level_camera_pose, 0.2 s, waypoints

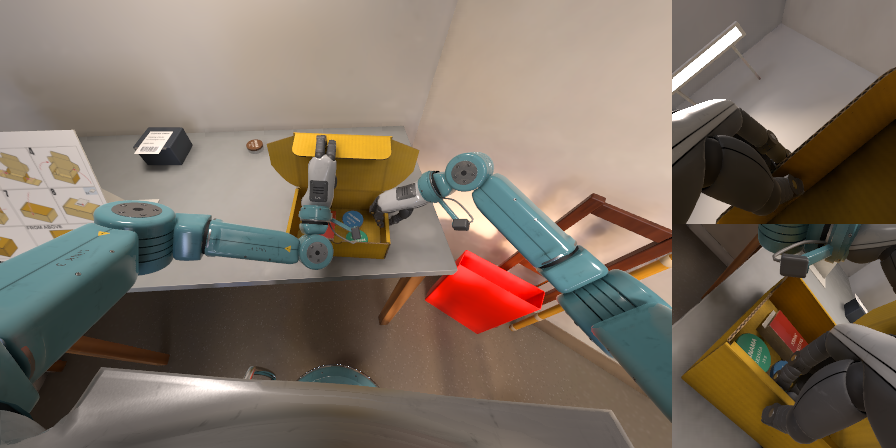R 125 485 347, -5 99 14, -99 -7 10, 4, tips 15 37 124, 23 55 125, 4 57 125. L -14 324 426, 8 5 100, 0 100 -5, 0, tips 15 -41 123, 21 -53 125, 3 -54 125. Base. Head 4 55. Camera 552, 0 82 57, 100 0 0
R531621337495599514401493510004t500500500i500500500m500500500 L496581356508505600500600495000t500500500i500500500m500500500 B500500500 E500500

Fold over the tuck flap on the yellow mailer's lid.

R531621337495599514401493510000t504527488i496484493m501491496 L496583357508506600499600494000t503477489i498521489m501511495
